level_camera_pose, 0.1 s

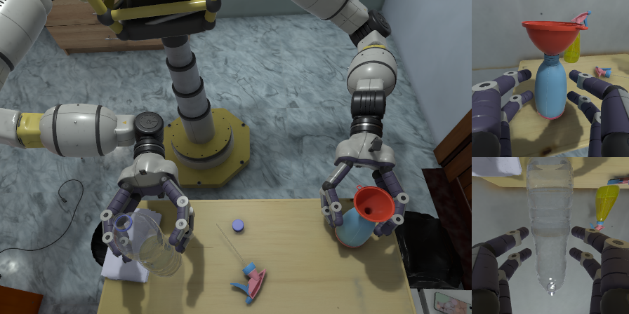R -243 683 193, 16 0 -99, 99 0 16, 100, tips 29 -63 235, 29 62 234, -29 62 234, -29 -62 234. L 267 763 262, -21 26 -94, -98 0 21, 88, tips 29 56 235, 29 -57 234, -29 -58 235, -29 57 234. Camera 843, -6 85 53, 100 7 0
R439671298516500401599500516100t500500500i500500500m500500500r500500500 L567691315479526406402500521088t500500500i500500500m500500500r500500500

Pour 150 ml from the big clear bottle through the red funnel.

R439671298517500401599500517100t500501500 L567691315480526406402500521079t500495500i500505500m500505500r500495500
